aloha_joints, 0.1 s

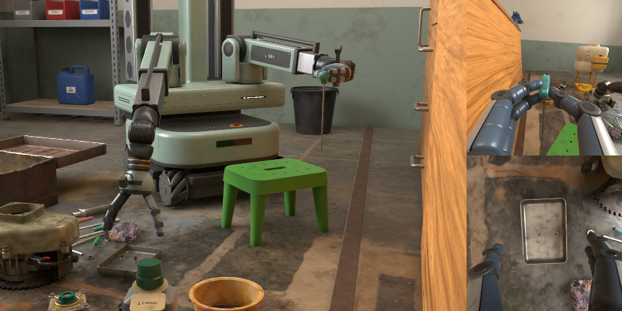R joints 26 72 205 -6 -57 111, 630 -478 94, 19 -19 -96, -70 -71 0, 126, tips 0 -75 146, 12 74 147, -12 74 147. L joints 15 83 51 94 -65 -8, 659 103 468, 64 -77 0, -77 -64 0, 5, tips 0 13 144, 12 -11 146, -12 -8 146. Torso joints 18. Camera 1989 -900 585, -87 45 -21, 46 89 0
[0.260, 1.444, 0.051, 1.632, -1.136, -0.142, 0.04, 0.000, 0.013, 0.144, 0.012, -0.011, 0.146, -0.012, -0.008, 0.146, 0.454, 1.249, 0.205, -0.106, -0.989, 1.937, 1.00, 0.000, -0.075, 0.146, 0.012, 0.074, 0.147, -0.012, 0.074, 0.147, 0.018]

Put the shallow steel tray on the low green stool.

[0.259, 1.444, 0.051, 1.632, -1.135, -0.141, 0.00, 0.000, -0.004, 0.137, 0.012, 0.005, 0.138, -0.012, 0.007, 0.138, 0.457, 1.235, 0.213, -0.106, -0.975, 1.936, 0.97, 0.000, -0.066, 0.148, 0.012, 0.067, 0.149, -0.012, 0.067, 0.149, 0.018]
